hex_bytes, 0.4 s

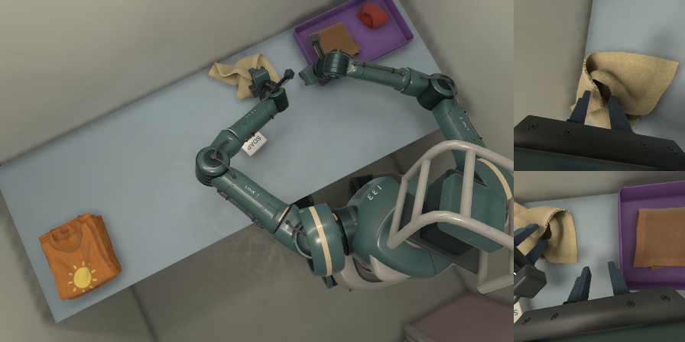R 170 1167 484, -24 92 30, 80 1 60, 32. L -4 1218 487, -33 71 63, 31 71 -63, 33. Base. Camera 2061, 0 99 13, 100 0 0

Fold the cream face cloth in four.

800800800800800800B607FD8057FF800800800D41800800800
